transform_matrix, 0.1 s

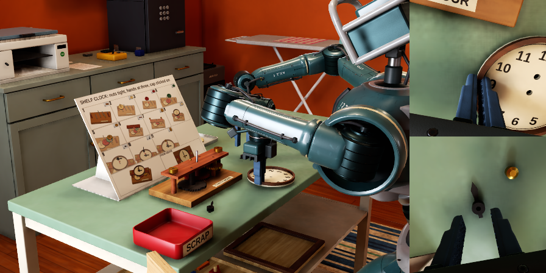R 516 -285 50, 0 0 -100, -99 16 0, 33. L 376 -81 24, 0 0 -100, -15 -99 0, 4. Base. Camera -147 1251 604, 44 -84 -30, -89 -46 0
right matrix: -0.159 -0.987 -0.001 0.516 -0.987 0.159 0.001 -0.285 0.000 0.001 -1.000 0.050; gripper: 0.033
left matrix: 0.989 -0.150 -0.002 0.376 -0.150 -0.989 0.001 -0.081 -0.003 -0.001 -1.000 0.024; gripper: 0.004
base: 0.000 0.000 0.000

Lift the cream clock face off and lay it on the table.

right matrix: -0.159 -0.987 -0.002 0.516 -0.987 0.159 0.001 -0.285 -0.001 0.002 -1.000 0.051
left matrix: 0.989 -0.150 -0.002 0.376 -0.150 -0.989 0.000 -0.081 -0.002 0.000 -1.000 0.017; gripper: 0.000
